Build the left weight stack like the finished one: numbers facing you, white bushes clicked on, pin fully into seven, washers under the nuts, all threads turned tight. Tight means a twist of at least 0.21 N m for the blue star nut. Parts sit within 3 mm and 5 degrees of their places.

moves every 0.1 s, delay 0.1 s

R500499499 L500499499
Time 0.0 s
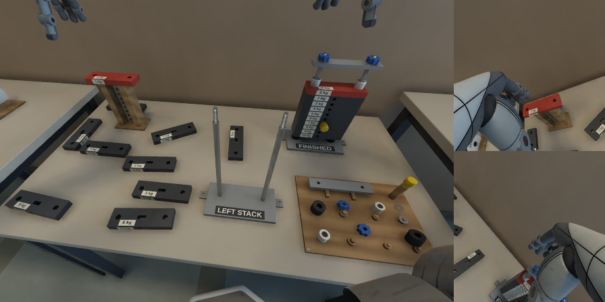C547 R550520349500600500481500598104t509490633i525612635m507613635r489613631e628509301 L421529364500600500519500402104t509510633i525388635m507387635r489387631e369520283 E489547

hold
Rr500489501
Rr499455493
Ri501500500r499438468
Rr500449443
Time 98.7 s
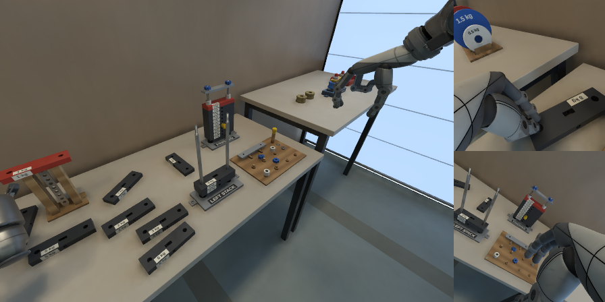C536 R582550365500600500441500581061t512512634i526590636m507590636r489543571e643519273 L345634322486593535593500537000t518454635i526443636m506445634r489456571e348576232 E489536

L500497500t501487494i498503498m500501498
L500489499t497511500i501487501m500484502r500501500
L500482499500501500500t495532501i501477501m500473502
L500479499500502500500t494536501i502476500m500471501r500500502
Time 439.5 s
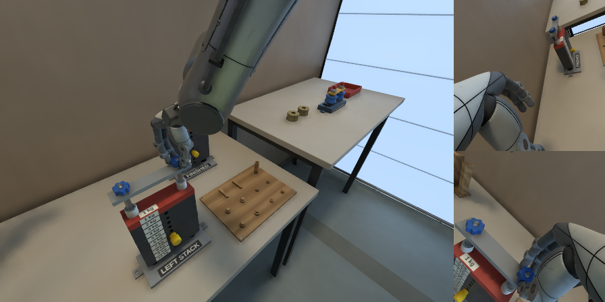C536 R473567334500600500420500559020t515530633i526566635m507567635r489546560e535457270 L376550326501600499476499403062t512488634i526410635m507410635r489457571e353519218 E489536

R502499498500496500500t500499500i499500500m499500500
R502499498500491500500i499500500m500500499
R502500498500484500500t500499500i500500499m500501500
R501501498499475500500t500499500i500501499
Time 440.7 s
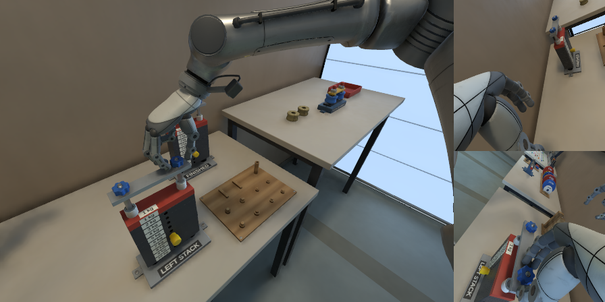C536 R474567334501600502416502445034t514525634i526575635m506576635r489543570e578502328 L376550325500600500476500403062t512488634i526410635m507410635r489457571e353519217 E489536

R501500498498446500500e454533522
R501500497499446499500
R500499497499447499500e446518509
R500500497500447499500e447511503
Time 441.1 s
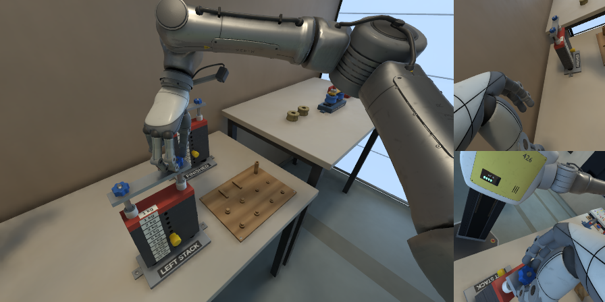C536 R474568334499600501477501403034t514526634i526575635m506576635r489543571e563517337 L376550325500600499476499403062t512488634i526410635m507410635r489457571e353519217 E489536

R500499498500446499500r500500501e449504498
R500499498500446499500e453501495
R500499498500447499500e458487489
R500499497501447499500e463465479
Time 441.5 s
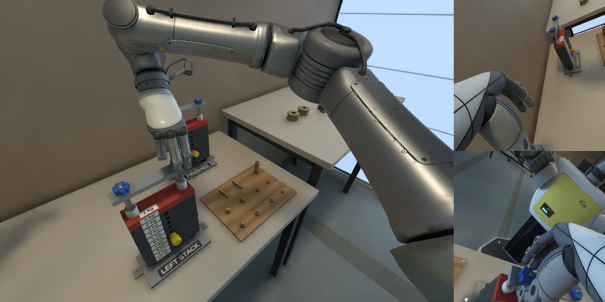C536 R474567334498600500550501414034t514526634i526575635m506576635r489543572e544519337 L376550325500600499476499403062t512488634i526410635m507410635r489457571e353519217 E489536

R500498497501447499500e468456474
R501499497501447499500e476464476
R501499498500461499500e486480485
R501499498500482499500
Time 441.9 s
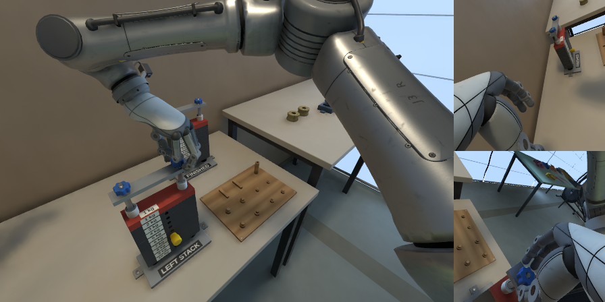C536 R474567334499600499595501470034t514526634i526575635m506576635r489543572e534505329 L376550325501600499476500403062t512488634i526410635m507410635r489457571e353519217 E489536

hold
R501500499
R501500498501500500500
R501499498t500503500i500497500m500496500
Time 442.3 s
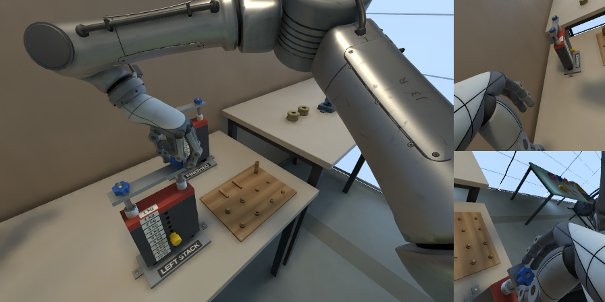C536 R474567334500600499597500477034t514526634i526575635m506576635r489543572e532503327 L376550325501600499476499403062t512488634i526410635m507410635r489457571e353519217 E489536

R501499498500501500500t501504500i500496500
Rm500495500
R501500500500502500500t500501500i500496500m500495500
Rt500498500i500496500m500495500
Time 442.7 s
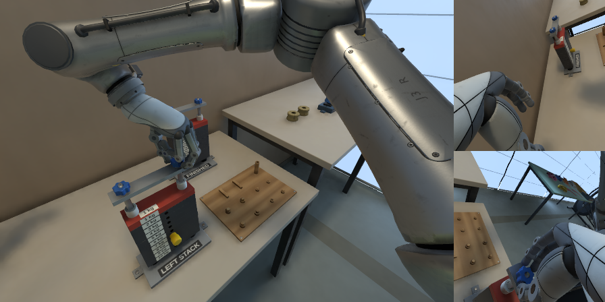C536 R474567334500600499597500477026t515528634i526571635m506571635r489543572e532503327 L376550325501600499476500403062t512488634i526410635m507410635r489457571e353519217 E489536

R502499499i500496500m500495500
R502499498500502500500t500499500i500496500m500501500
R501499499500503500500i500496500m500501500
R501500499500506500500t500501500i499500500m500499500
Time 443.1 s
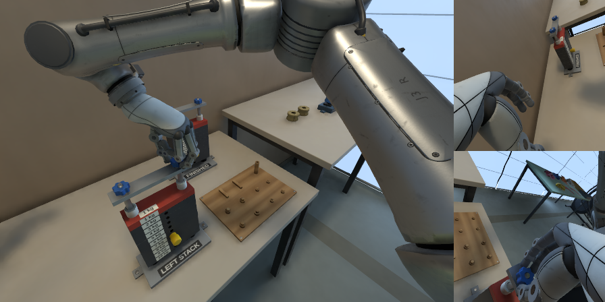C536 R474567334500600500596500474025t515527634i526567635m506568635r489543572e532503327 L376550325501600499476499403062t512488634i526410635m507410635r489457571e353519217 E489536

R501500499500510500500t501508499i499497499m500495499r500500498
R501499499500524501500t501515497i499494498m500492497r500500497e500498499
R501499499500540501500t501513497r500500497
R501499499500550500500t501514497i499493498m500492497r500500497e510496501
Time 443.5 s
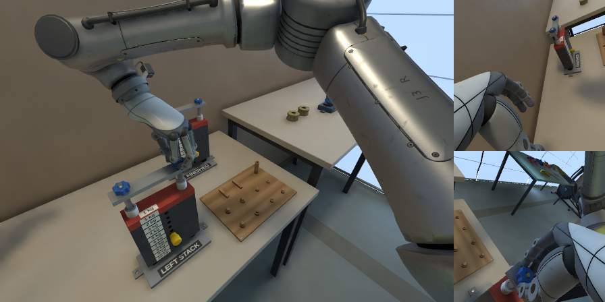C536 R474567334499600500587500450021t515530634i526566635m507567635r489544569e532503327 L376550325501600499476500403062t512488634i526410635m507410635r489457571e353519217 E489536

R502499499500553500500t501515495i498492497m500491496r500500497
R501499499500553500500t501517495i498491497m499490496r500500497
R502499499500553501500t501518495r500500497e540514515
R502499499500554501500t501518495r500501497e551527521
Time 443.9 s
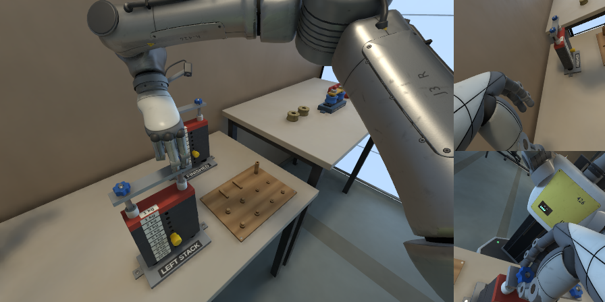C536 R474568333500600501521501402020t515530634i525566635m506566635r489544565e545502330 L376550325501600499476500403062t512488634i526410635m507410635r489457571e353519217 E489536

R502499500500554501500t501518495m500492496r500501497e557533520
R502499500499553501500t501518495r500501497e557532515
R502499499500553501500t501517495r500501498e554516504
R502499499500554501500t501517495
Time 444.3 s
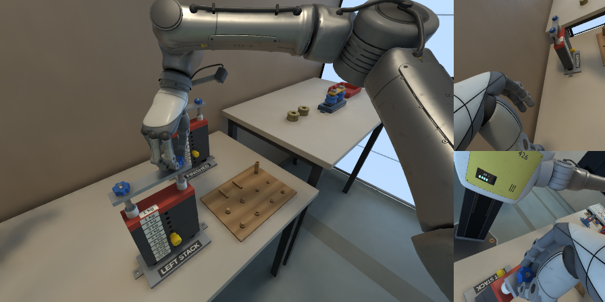C536 R474568333501600501456501410020t515530634i525566635m506566635r489545562e562511335 L376550325501600499476500403062t512488634i526410635m507410635r489457571e353519217 E489536

R502498499500553501500t501517495r500502499e540472479
R502499499500553502500t501517495
R502499499501553501500t501517495e516444460
R502499499501547501500t501517495
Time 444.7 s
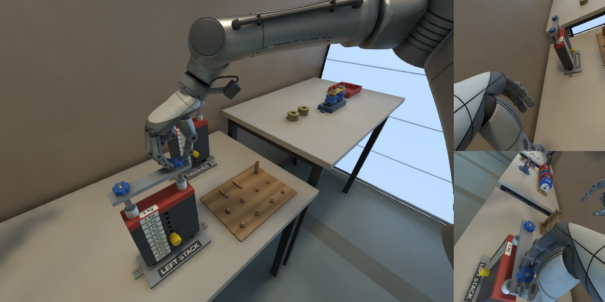C536 R473568334501600500406501466020t515530634i525566635m506566635r489547560e578502328 L376550325501600499476499403062t512488634i526410635m507410635r489457571e353519217 E489536

R502499498501540501500t500517495m500491497e481434448
R501500497501534501500t500517495e458430437
R501500496501534500500t500517495e424424415
R502500497501537499500t500518495e397435398
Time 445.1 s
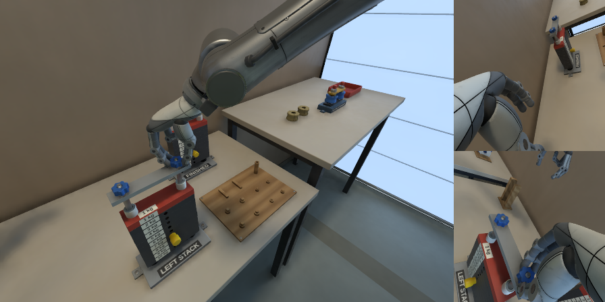C536 R473568333500600499402500521020t515530634i525566635m507566635r489547560e571475306 L376550325501600499476499403062t512488634i526410635m507410635r489457571e352519217 E489536

R503499498501538499500t500518495
R503498499502527500500t500517495
R503499499502512500500t500517495
Rt500517495
